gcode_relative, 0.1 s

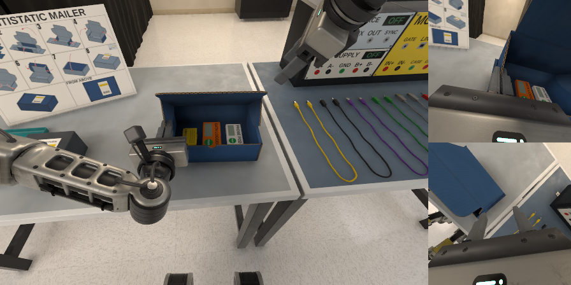R 476 -156 248, 41 27 -87, 85 -46 26, 56. L 449 111 110, 99 4 -14, 4 -100 3, 2. Base. Head -1 50. Camera 117 -1 435, 65 -1 -76, -2 -100 0

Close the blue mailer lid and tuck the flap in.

T1 G91 G1 X-1.8 Y15.8 Z3.5 A-3.3 B3.4 C4.0 S62.4
T2 G91 G1 X0.0 Y0.0 Z0.0 A0.0 B0.0 C0.0 S0.0
